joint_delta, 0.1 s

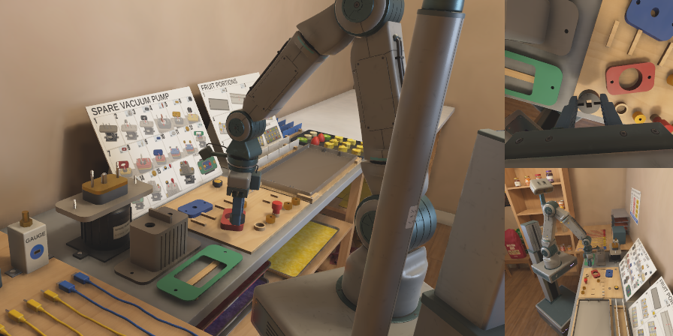R joints -13 14 13 131 -5 35 -27, 387 156 71, 0 1 -100, 84 -54 0, 36. Torso joints 448. Base. Camera -482 594 563, 82 -44 -35, -44 -89 9

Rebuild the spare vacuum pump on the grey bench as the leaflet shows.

R480499534427497577455464 B500500500
